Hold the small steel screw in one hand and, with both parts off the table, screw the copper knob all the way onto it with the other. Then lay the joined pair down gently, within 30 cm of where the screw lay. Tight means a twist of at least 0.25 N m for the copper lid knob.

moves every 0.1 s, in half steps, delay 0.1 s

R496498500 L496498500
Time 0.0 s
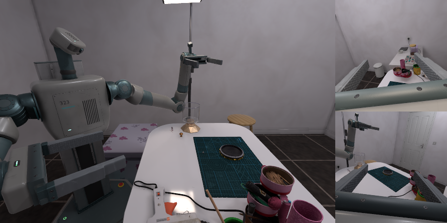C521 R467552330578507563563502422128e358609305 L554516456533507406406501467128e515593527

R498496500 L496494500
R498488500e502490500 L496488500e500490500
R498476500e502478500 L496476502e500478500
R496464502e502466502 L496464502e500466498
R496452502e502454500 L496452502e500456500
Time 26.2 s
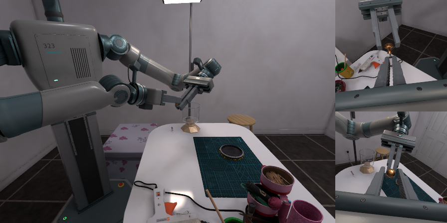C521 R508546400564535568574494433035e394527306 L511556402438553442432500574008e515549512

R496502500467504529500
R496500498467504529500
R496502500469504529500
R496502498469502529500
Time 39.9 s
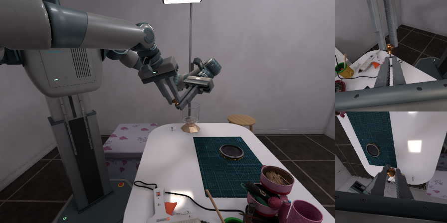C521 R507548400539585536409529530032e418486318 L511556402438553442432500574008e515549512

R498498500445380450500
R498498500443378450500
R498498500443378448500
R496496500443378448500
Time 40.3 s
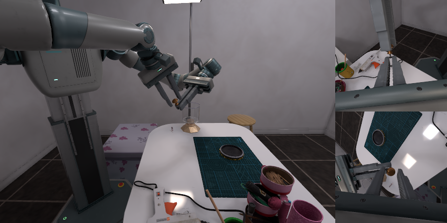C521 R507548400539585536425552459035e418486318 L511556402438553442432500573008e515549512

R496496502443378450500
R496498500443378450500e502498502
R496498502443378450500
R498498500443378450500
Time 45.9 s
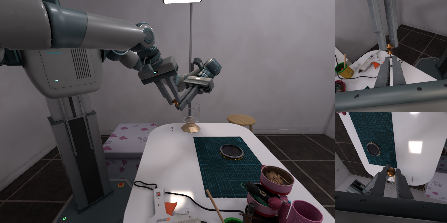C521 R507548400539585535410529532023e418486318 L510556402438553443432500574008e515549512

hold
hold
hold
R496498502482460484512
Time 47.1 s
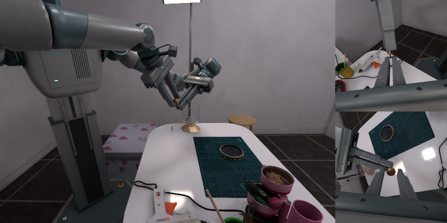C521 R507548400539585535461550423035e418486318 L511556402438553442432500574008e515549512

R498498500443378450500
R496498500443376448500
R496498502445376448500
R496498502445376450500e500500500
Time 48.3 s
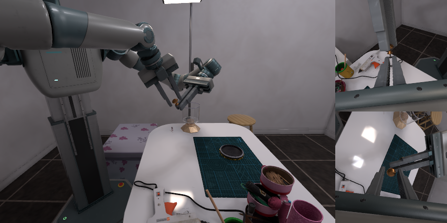C521 R507548400539585535581450531035e419486318 L510556402438553442432500574008e515549512

R496498500443376450500
R496498500445378450500
R496498502445378450500
R498498502445378450500
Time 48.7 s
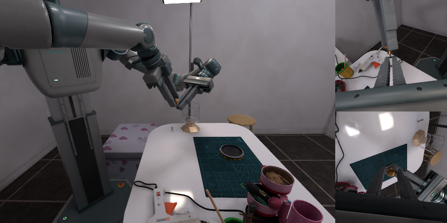C521 R507548400539585536522454586035e418485318 L510556402438553442432500574008e515549512

R498498500447384452500
R498498500462416464500
hold
hold
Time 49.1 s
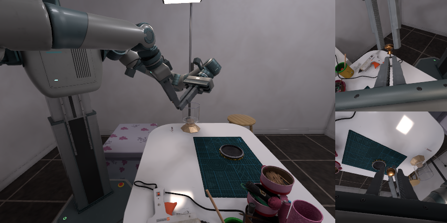C521 R508548400539585536458481589035e419486318 L511556402438553442432500574008e515549512

hold
R496498502498500500500
hold
hold
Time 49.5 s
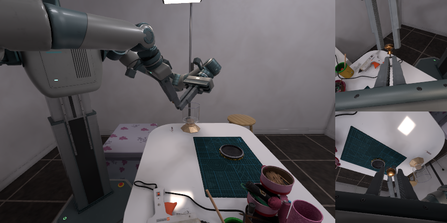C521 R507548400539585536455484588035e418486318 L510556402438553442432500574008e515549512

R496498500518540516465e502496502
R496498500537578532500
R496498500551610546500
R496498500555620548500
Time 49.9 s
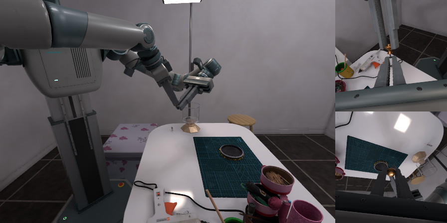C521 R507548400539585536481470593023e418485318 L510556402438553442432500574008e515549512

R498498500557622550500
R498498500557624550500
R496498500557624550500e502498502
R496498500557624550500
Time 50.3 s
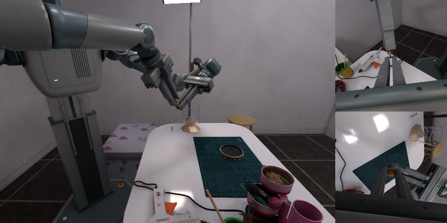C521 R508548400539585536554447566023e418486318 L510556402438553442432500574008e515549512

R496498500557622550500
R496498500557622552500
R496498500557622552500
R496500500555622552500
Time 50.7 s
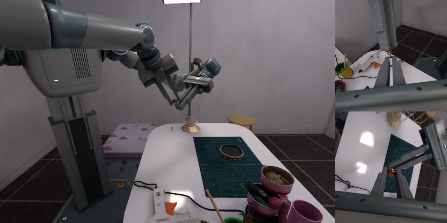C521 R508548400539585536591460495023e418486318 L510556402438553442432500574008e515549512

R496500500555622550500e502496502
R496498500555622550500
R494498501557622550500
R496498502557622552500
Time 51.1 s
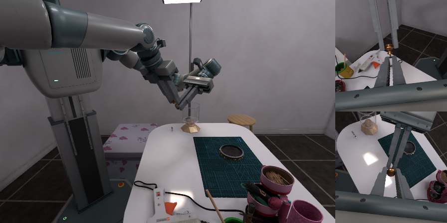C521 R508548400539585535569498428023e418486318 L510556402438553442432500574008e515549512

R496498502557622552500
R496498502557622552500
R496498502557622550500
R494498501557622550500e500500500
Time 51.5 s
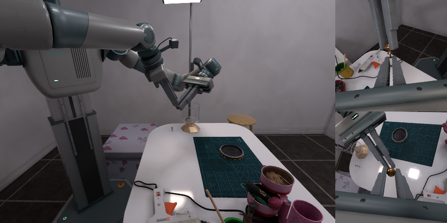C521 R508548400539585535501538407023e419486318 L510556402438553443432500574008e515549512

R494498501557622550500
R494498501557622550500
R496498502557622550500
R496498502557622550500
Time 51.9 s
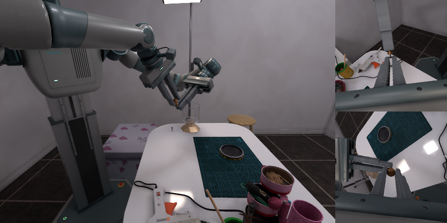C521 R508548400539585535433553448023e418486318 L510556402438553443433500574008e515549512

R496498502557624550500
R496498502555616548500
R496498502540584535500
hold
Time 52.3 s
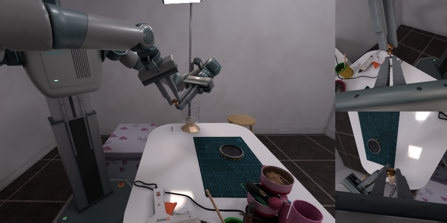C521 R508548400539585535408534521023e418486318 L510556402438553443432500574008e515549512

R496498500507516507500
hold
hold
R496498502
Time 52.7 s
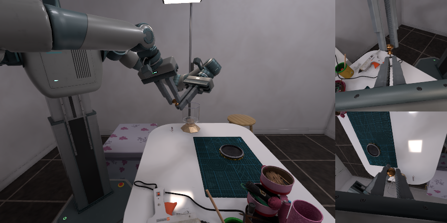C521 R508548400539585535410527534023e418487318 L510556402438553442432500574008e515549512

hold
R496498502491478491512e502496502
R496498502472440477500
R496498500456404461500
R498498500447386452500
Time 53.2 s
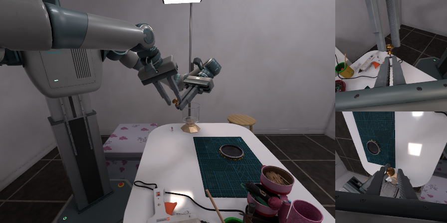C521 R507548400539585536408536514035e418486318 L511556402438553442432500573008e515549512

R498498500445380450500
R498498500443378450500
R496498500443378450500
R496498500443378448500
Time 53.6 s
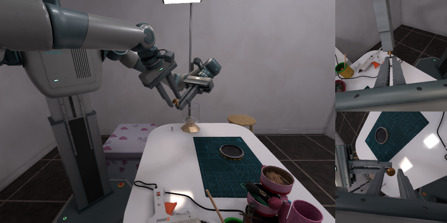C521 R508548400539585535437552443035e419486318 L510556402438553442432500573008e515549512

R496496500443378448500e500498500
R496498500443376450500
R496498500443376450500
R498498502443376450500
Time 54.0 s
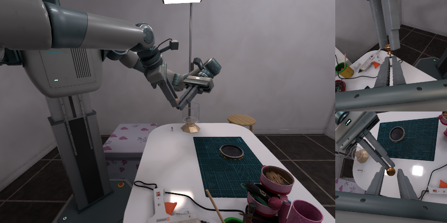C521 R507548400539585535508535407035e418486318 L510556402438553442432500574008e515549512

R498498502445378450500
R498496500443378450500
R496498500443378450500e502498502
R496498500443378450500
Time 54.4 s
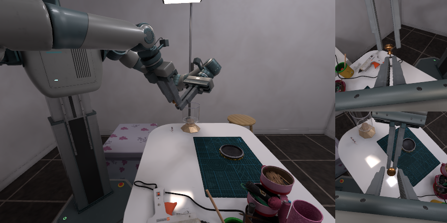C521 R508548400539585535573495432035e419486318 L511556402438553442432500574008e515549512

R496498502445378450500
R496496502445378450500
R498496500443376450500
R496498500443376448500
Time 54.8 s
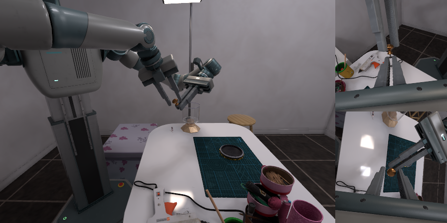C521 R507548400539585536591458502035e419486318 L510556402438553442432500574008e515549512

R496498500443376450500e502496502
R496500502443378450500
R498498500443378450500
R498498502443378450500
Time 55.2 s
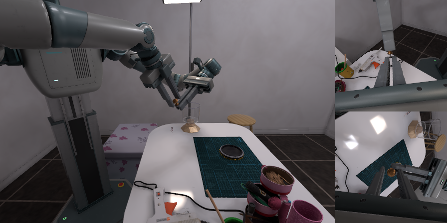C521 R507548400539585535548448571035e418485318 L510556402438553442432500574008e515549512

R498496500443378450500
R496498500443378450500
R496498500454398457500
R496498500471436473500
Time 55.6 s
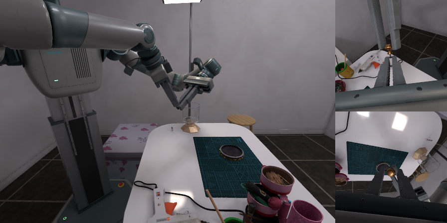C521 R508548400539585535475473593035e419486318 L511556402438553442432500574008e515549512

hold
hold
hold
hold
R496498502518540516465e502496502
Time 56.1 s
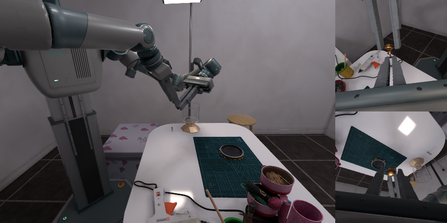C521 R507548400539585535455484588035e418486318 L510556402438553442432500574008e515549512

R496498502537578532500
R496498502551610546500
R498498500555620550500
R498498500557622550500
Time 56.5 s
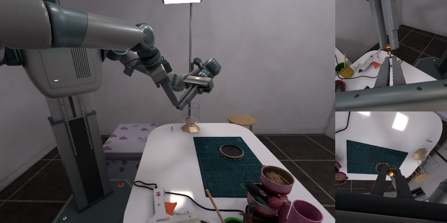C521 R507548400539585536490466593023e418485318 L510556402438553442432500574008e515549512

R498498500557622550500
R496498500557622550500e500500500
R496498500557622550500
R496498500557624550500
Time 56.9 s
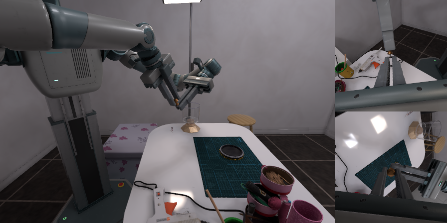C521 R508548400539585536561447559023e419486318 L511556402438553442432500574008e515549512

R496498500557624550500
R496498500557624552500
R496500500557622552500
R496500500557622552500
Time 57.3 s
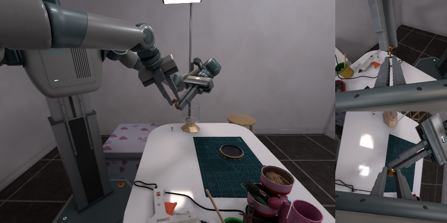C521 R508548400539585536592463485023e418486318 L510556402438553442432500574008e515549512

R496500500555622550500
R496498500555622550500e502496502
R496498502555622550500
R496498502557622552500
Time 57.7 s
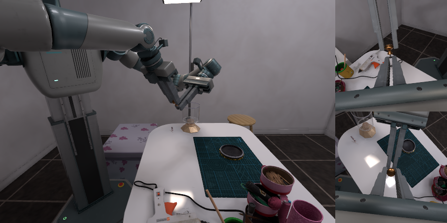C521 R508548400539585536562504422023e418486318 L510556402438553443432500574008e515549512

R496498502557622552500
R496498502557622550500
R494498501557622550500
R494498501557622550500e500502500
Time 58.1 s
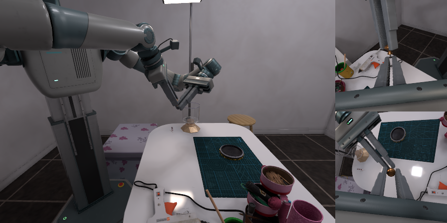C521 R508548400539585535492542409023e419486318 L510556402438553443432500574008e515549512

R494498501557622550500
R496498502557622552500
R496498502557622552500
R496498502559622551500
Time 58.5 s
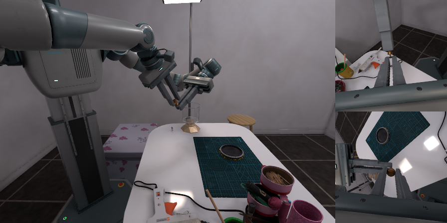C521 R508548400539585535427552456023e418486318 L510556402437553443433500574008e515549512

R496498502555616548500
R496498502538584534500e500500500
hold
R496498502507516507500
